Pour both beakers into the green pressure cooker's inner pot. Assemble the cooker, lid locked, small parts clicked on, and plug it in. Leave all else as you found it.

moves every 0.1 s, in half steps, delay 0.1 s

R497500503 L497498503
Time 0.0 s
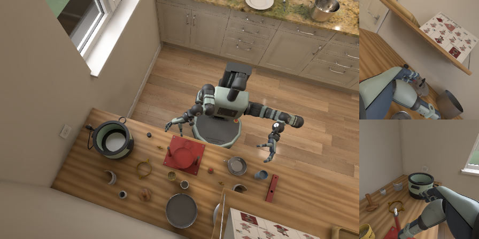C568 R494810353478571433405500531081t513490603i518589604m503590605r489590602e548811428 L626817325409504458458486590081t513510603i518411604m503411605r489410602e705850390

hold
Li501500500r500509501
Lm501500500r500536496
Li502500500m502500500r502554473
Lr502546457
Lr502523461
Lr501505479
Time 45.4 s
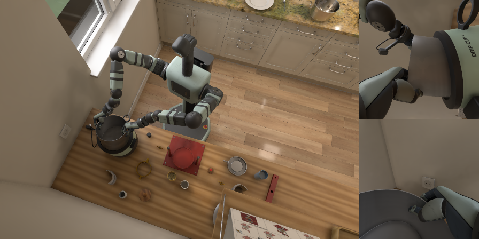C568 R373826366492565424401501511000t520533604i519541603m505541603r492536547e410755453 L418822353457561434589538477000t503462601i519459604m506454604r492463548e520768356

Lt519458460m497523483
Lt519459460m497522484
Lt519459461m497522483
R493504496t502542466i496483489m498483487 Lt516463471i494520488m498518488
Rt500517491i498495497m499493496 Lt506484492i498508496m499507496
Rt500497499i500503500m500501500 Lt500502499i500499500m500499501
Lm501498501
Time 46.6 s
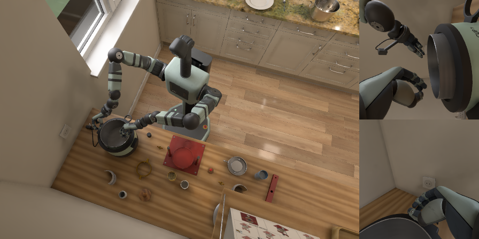C568 R371827365493565424401502511004t520528603i519546604m505544603r492536547e410755453 L416823352457562434590537477000t503466600i520456604m506450604r492464548e519768356

Rt494491501i501514501m501514501r500499504 L504498501t507514504i500486501m499489501r500502506
Ri501509501m501510501r500499504 Lt505510502m499493500
Rt497496500i500504500r500499504 Lt503506501m500497500r500501503
Rt498499500r500499504 Lm500501500
Lr500500501
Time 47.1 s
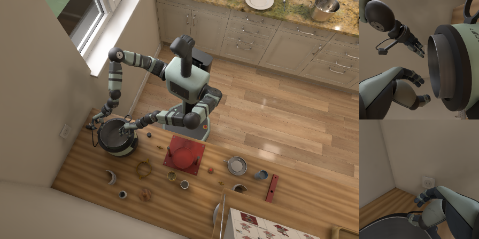C568 R371827365493565424401502511028t514519604i520560605m506559605r492534554e410755453 L416823352458562434590537477028t511480604i520441605m505439605r492466554e519768357

Lt501500500r500500501
Lt501500500
hold
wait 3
R503500500500502497500
R503500500501502496500
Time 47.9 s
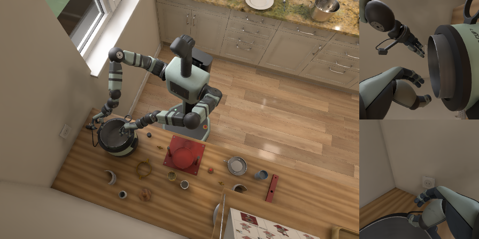C568 R371826365493565424401502511028t513519604i520560605m506559605r492534555e410755453 L416823352457562434590537477028t513481604i520441605m505441605r492466556e519768357

hold
hold
L505502509499504492500
L509500518
L515478528499502494500
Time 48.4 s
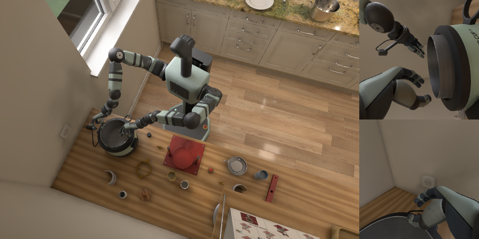C568 R371827365494565425401504512028t513519604i520560605m506559605r492534555e410755453 L417823353458563435590535476028t513481604i520441605m505441605r492466556e519768357

R503496503 L522456534501500498500t500502500i500498500m500498500
R502492510 L522446534510496503500
R502484520 L517450532522490505500
R504466527499500502500 L510460532535482508500
R509450533t500501500i500499500m500499500 L504470529544476510500e491502505
